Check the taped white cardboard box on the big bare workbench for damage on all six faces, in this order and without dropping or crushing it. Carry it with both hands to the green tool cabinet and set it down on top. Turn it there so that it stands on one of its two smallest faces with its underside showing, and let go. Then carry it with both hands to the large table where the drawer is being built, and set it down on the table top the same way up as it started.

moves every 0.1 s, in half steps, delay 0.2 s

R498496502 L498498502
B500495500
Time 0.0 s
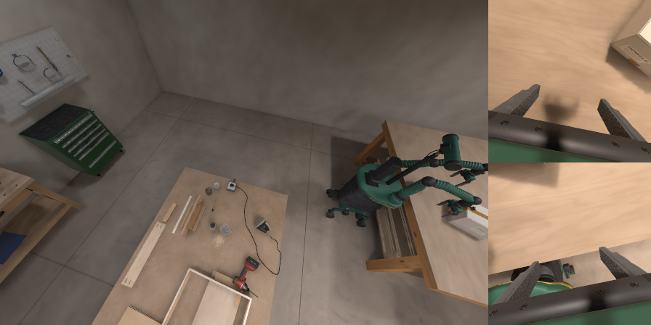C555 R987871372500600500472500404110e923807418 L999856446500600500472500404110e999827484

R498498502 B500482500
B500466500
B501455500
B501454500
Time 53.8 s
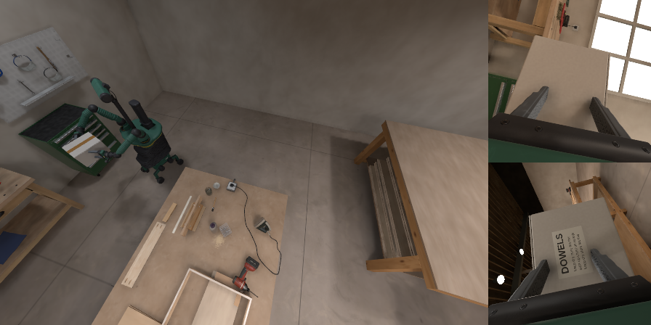C555 R047864546543500410500600501079e069817646 L099864512400500501500400499079e215831565

B500499498
B501498497
B502497494
B503496491
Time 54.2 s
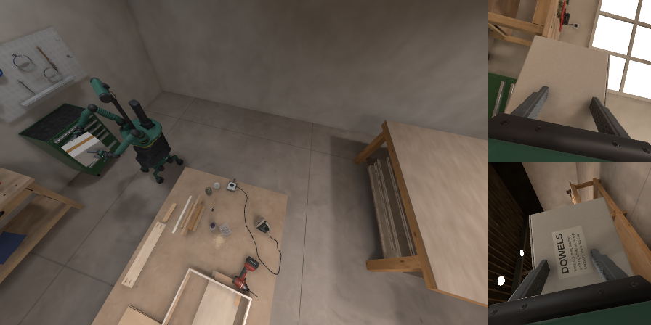C555 R046864547542501409500600501079e068817647 L097864513400500502500400499079e213831564

B504495489
B505494487
B506493486
B506492485
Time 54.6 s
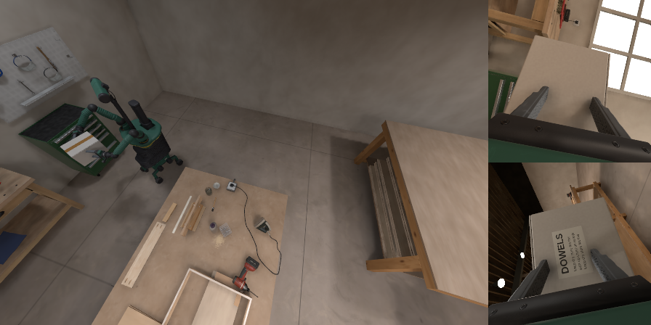C555 R040864549540501408500600501079e066817649 L091864514400500505500400499079e208831562

B506492484
B506492484
B506493484
B506493485
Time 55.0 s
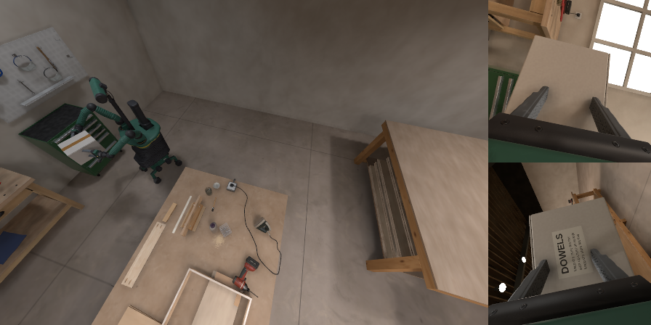C555 R031864555535501406500600501079e061817653 L080864517401500510500400499079e199831559

B506493486
B505494488
B503496490
B503497492
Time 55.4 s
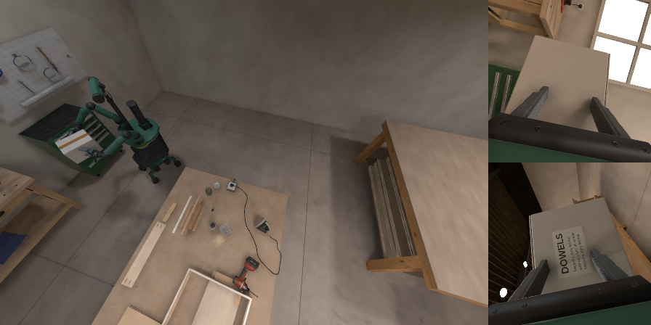C555 R023864560531501405500600501079e057817657 L069864520401500515500400499079e191831557

B502497495
hold
B501499498
B502499496
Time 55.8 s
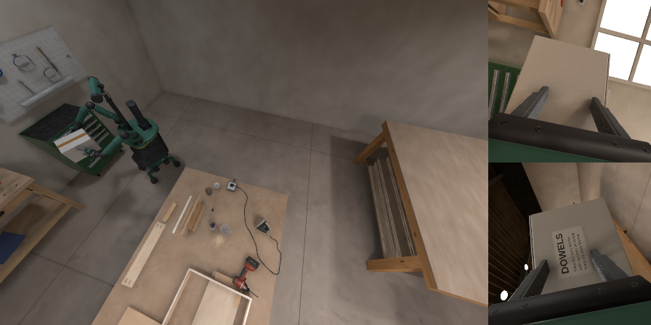C555 R019864562529501404500600501079e056817658 L065864521401500517500400499079e188831556

B502497494
B503495491
B505494488
B505494486
